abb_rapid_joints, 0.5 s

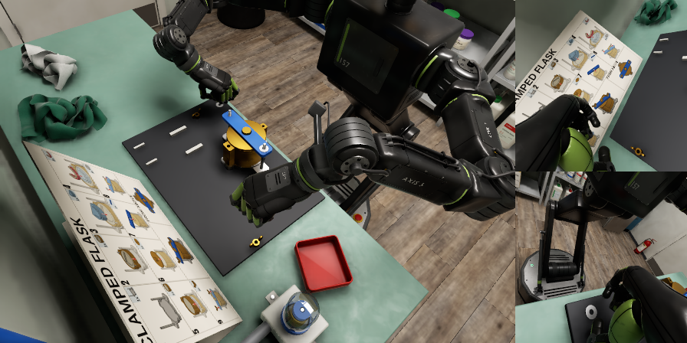R joints 84 55 -84 92 126 -96 -96, 395 -236 929, -3 3 -100, -72 70 5, 19, tips 16 23 106, 17 70 108, 7 44 74, -10 40 66, -22 39 60. L joints 95 40 -72 81 86 -75 8, 592 170 1077, 1 0 -100, -83 55 -1, 18, tips 16 -24 106, 17 -69 107, 7 -44 74, -10 -40 66, -21 -39 59. Torso joints 376. Base. Camera 815 365 1618, -41 -40 -82, -76 64 7
T_ROB_R: MoveAbsJ [84.0,54.5,-83.8,92.2,125.9,-96.3,-95.6], vmax, fine, tool0;
T_ROB_R: g_MoveTo 18.8;
T_ROB_R: Set_thumb [16.5,23.2,106.0];
T_ROB_R: Set_index [16.9,70.2,107.5];
T_ROB_R: Set_middle [6.6,43.8,74.4];
T_ROB_R: Set_ring [-9.7,40.2,66.2];
T_ROB_R: Set_little [-21.6,39.0,60.0];
T_ROB_L: MoveAbsJ [95.4,40.0,-72.2,81.2,85.5,-74.5,8.2], vmax, fine, tool0;
T_ROB_L: g_MoveTo 17.6;
T_ROB_L: Set_thumb [16.5,-23.8,106.2];
T_ROB_L: Set_index [17.2,-69.3,107.5];
T_ROB_L: Set_middle [6.5,-43.6,74.3];
T_ROB_L: Set_ring [-9.7,-40.2,65.8];
T_ROB_L: Set_little [-21.2,-39.1,59.3];
Set_torso [375.5];
Set_base [0.0,0.0,0.0];

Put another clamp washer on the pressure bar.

T_ROB_R: MoveAbsJ [81.2,54.4,-84.3,91.8,124.4,-94.4,-97.4], vmax, fine, tool0;
T_ROB_R: Set_index [16.3,70.1,107.6];
T_ROB_R: Set_middle [6.6,43.8,74.5];
T_ROB_R: Set_little [-21.4,39.1,60.1];
T_ROB_L: g_MoveTo 18.2;
T_ROB_L: Set_thumb [16.9,-23.5,106.5];
T_ROB_L: Set_index [17.2,-69.3,107.4];
T_ROB_L: Set_middle [6.5,-43.8,73.7];
T_ROB_L: Set_ring [-9.8,-40.8,64.9];
T_ROB_L: Set_little [-21.1,-38.8,58.4];
Set_base [0.1,-0.2,0.0];
